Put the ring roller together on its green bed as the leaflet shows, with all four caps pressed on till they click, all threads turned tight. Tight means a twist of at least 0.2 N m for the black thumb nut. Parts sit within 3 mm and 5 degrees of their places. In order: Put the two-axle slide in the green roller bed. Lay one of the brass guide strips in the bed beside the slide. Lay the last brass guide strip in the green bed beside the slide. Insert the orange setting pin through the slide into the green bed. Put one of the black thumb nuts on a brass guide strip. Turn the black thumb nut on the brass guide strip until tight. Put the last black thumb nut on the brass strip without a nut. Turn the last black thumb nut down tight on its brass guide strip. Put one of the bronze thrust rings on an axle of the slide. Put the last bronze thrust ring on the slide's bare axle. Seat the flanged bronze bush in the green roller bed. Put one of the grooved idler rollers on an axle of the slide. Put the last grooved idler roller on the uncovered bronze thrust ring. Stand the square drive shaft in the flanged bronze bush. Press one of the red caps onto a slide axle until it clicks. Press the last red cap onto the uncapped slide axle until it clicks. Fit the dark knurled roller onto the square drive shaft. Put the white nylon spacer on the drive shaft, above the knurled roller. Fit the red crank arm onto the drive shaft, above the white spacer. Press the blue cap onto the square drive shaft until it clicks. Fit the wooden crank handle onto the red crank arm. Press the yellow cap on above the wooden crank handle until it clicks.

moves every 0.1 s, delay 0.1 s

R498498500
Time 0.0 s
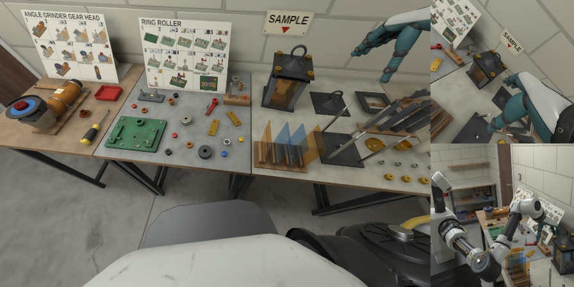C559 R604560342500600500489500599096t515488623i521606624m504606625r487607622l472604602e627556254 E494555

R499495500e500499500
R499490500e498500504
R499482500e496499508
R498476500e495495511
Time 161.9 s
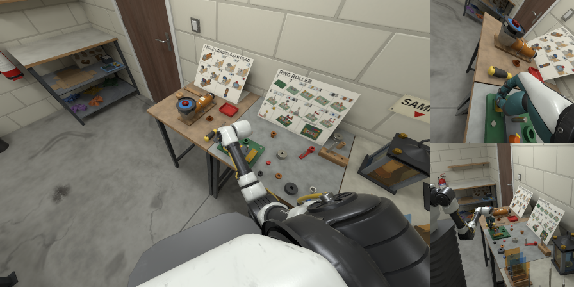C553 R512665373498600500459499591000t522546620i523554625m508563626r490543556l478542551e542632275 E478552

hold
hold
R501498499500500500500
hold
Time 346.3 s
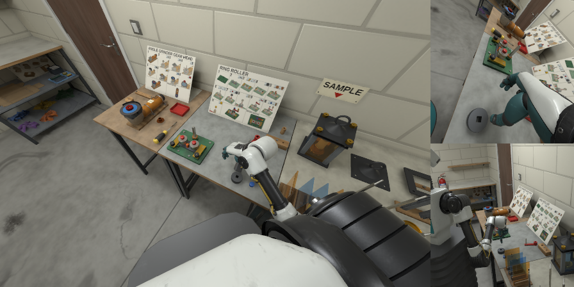C552 R522655337500600501431499573069t515505625i524588626m506589625r490540566l479539559e568633251 E478552

R505513488500499500500
R509522481
R512527478
R511524481
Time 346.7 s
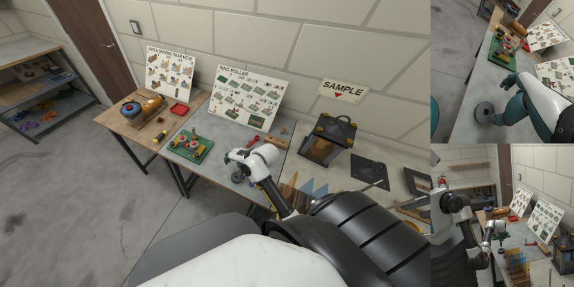C552 R526663331500600500431500572069t515505625i523588626m506589625r490540566l479539559e574630243 E478552

R507516488
R502508494
hold
hold
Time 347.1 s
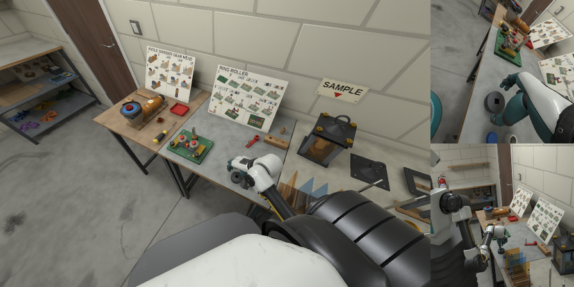C552 R528668327500600501431499572068t515505625i523588626m506589625r490540566l479539559e576629239 E478552

hold
hold
R500507500499500500500t500504500i500496500m500495500
R500514500
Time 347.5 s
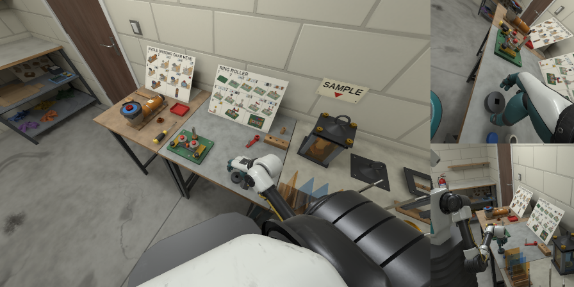C552 R528669327500600500431500572067t515506625i523587626m506587625r490540566l479539559e576629239 E478552

R499515500i500496500m500495500
R499511500t500504500i500496500m500495500
R499505501i500496500m500495500
Rt500504500i500495500m500495500
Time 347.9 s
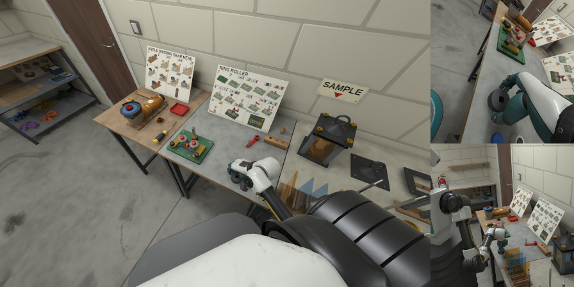C552 R528674327500600500431500572055t515511625i523582626m506580625r490540566l479539559e575629238 E478552

Rt500504500i500495500m500495500
Rt500499500i500495500m500495500
Rt500503500i500498500m500498500
Rt501513498i500495499m500495498r500501498l500500498
Rt501523496i499491498m500492497r500500497
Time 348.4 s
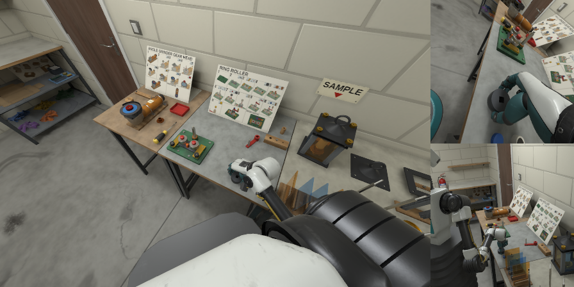C552 R528674328500600500431500572052t515511625i524578626m506577626r490540566l479539559e575629238 E478552

Rt501524496i499490498m500490497r500500497l501500497
R498497500t501525496i499488498m500488497r500500497
R498494500r500500497l501501498
R498488501t502524496r500500497l500500498
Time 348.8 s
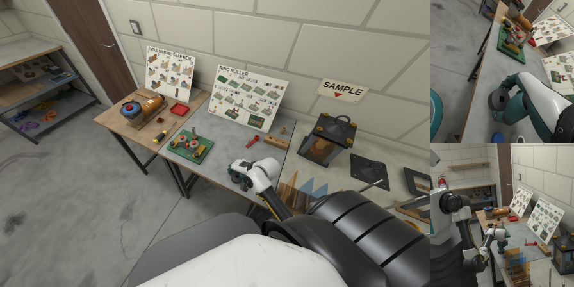C552 R528674327500600500431500572049t515514624i524578625m506577625r490540562l479539556e575629238 E478552

R496480503r500500497l500500498
R489466512
R480454522r500501497l500501498
R471451533500499500500
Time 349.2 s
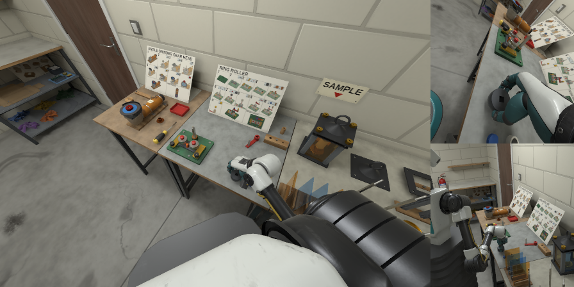C552 R524662332500600500431500572049t515514624i524578625m506577625r490540559l479540553e572631244 E478552

R465457539
R462464542500498499500r500501499l500501499
R461467543
R461470544
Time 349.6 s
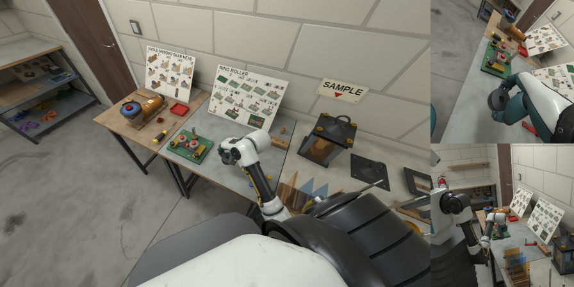C553 R512649345500600500429500571049t515514624i524578625m506577625r490541557l478541552e547635264 E478552

R461472545500501500500r499501499l500501499
R461474545
R460477545501502500500
R459480546501503500500
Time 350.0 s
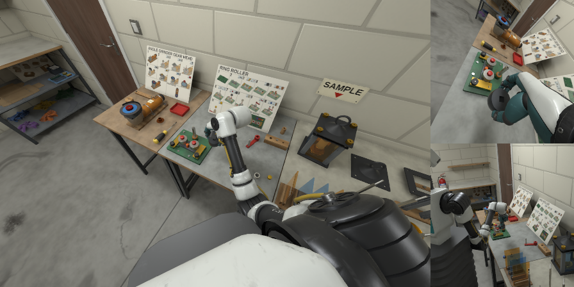C553 R497639363500600499430501571049t515514624i524578625m506577625r490542556l478542551e527628283 E478552

R458484546501503501500
R458497542
R459510537
R467517526
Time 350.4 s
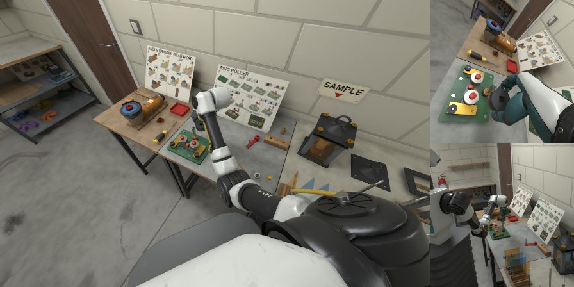C553 R481637381500600499432501573049t515514624i524578625m506577625r490542556l478542551e514616295 E478552

R477514516
R489508506
hold
hold
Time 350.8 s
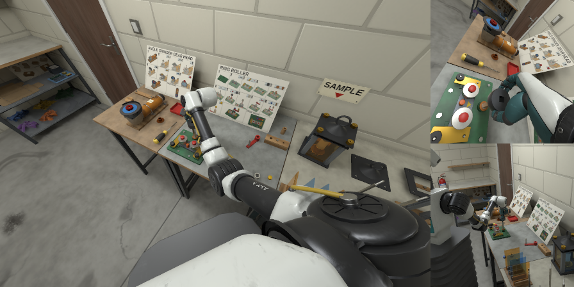C553 R473642387500600499432501573049t515514624i524578625m506577625r490542556l478542551e511612297 E478552

hold
hold
hold
hold
R500497498
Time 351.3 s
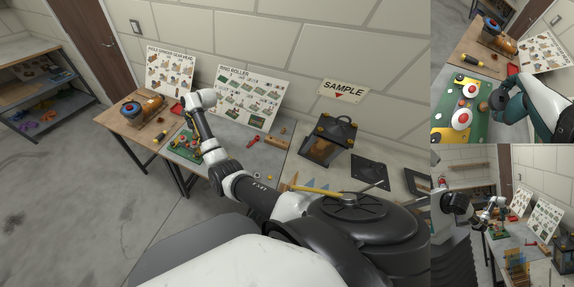C553 R473643387500600500432500573049t515514624i524578625m506577625r490542556l478542551e511613297 E478552

hold
hold
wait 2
R500498498500501499500
R500499497500502499500
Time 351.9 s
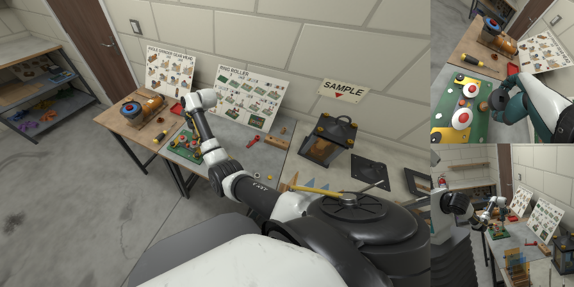C553 R473643387500600500432500574049t515514624i524578625m506577625r490542556l478542551e511613297 E478552

R500501497
R500502498
R500503499
R500504499
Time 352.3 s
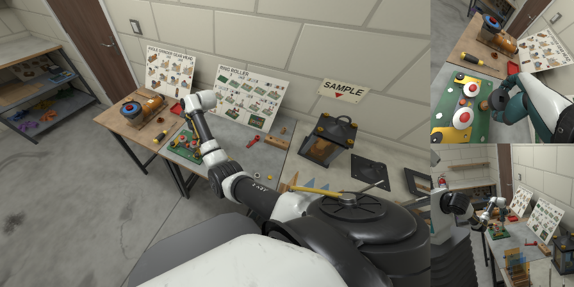C553 R473645387500600500433501574049t515514624i524578625m506577625r490542556l478542551e511613296 E478552

R499504498
R499503498
R499503498
R500503499
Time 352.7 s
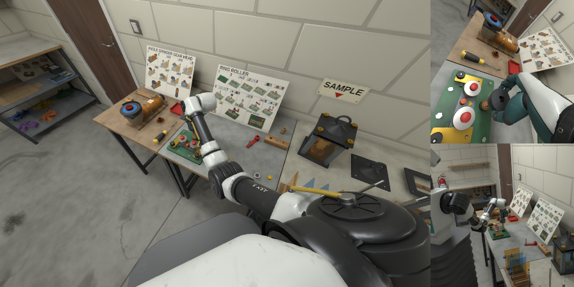C553 R473647387500600500433501574049t515514624i524578625m506577625r490542556l478542551e511614296 E478552

R500503499
R500503499
R499503498
R499503498
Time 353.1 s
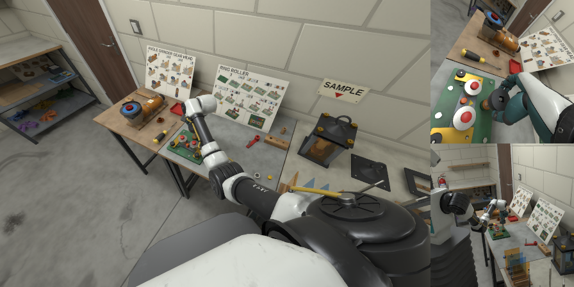C553 R473650387500600499433501574049t515514624i524578625m506577625r490542556l478542551e512614295 E478552

R499503498
R500503499
R500503499
R499503499
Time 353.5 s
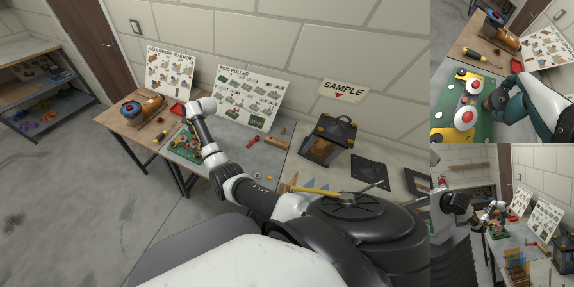C553 R473652387500600500433501574049t515514624i524578625m506577625r490542556l478542551e512615295 E478552

R499503498
R499503498
R500503499
R500503499
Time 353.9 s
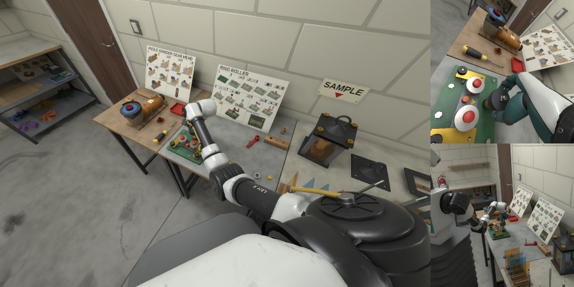C553 R473655387500600499433501574049t515514624i524578625m506577625r490542556l478542551e512615295 E478552

R500503499
R499503498
R499503498
R499503499
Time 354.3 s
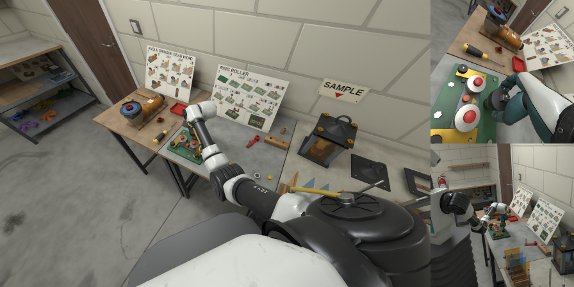C553 R473657387500600499433501574049t515514624i524578625m506577625r490542556l478542551e512615295 E478552

R500503499
R500503499
R500503498t503524495i498487498r500501500
R499503498
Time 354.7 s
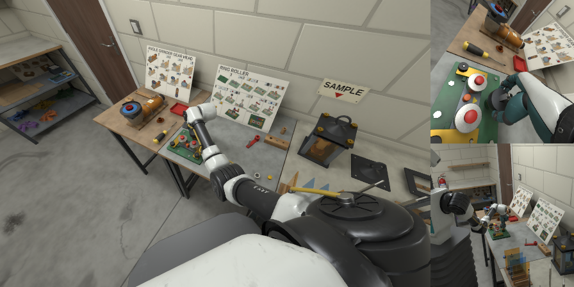C553 R473660387500600499433501574049t516514624i524578625m506577625r490542556l478542551e513616294 E478552

R500503499
R500503499
R500503499
R499503498
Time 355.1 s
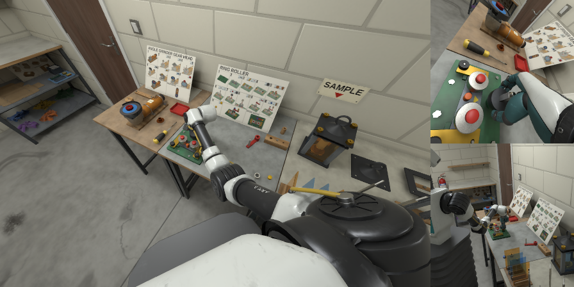C553 R473662387500600499433501574049t517514624i524578625m506577625r490543556l478542551e513616294 E478552

R499503498t500524495
R499501498
hold
hold
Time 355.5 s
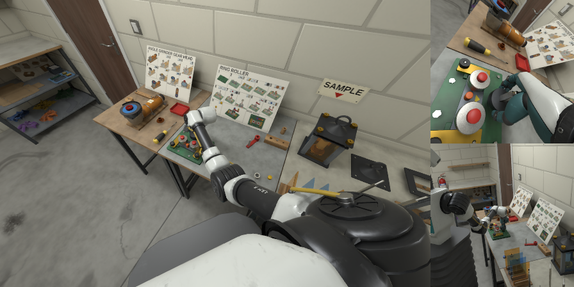C553 R473664387500600500433501574049t516514624i524578625m506577625r490543556l478542551e513616294 E478552

Rt501522496i499488498m500489497
Rt500510499i499495499m500495499
Rt500499500i500501500m500501500
R500495499t500498500i500503500m500503500
R500489499t500496500i500504500m500504500
R500482499t500496500i500505500m500506500r500499502l500499501
R499471499t500497500r500500504l501497503
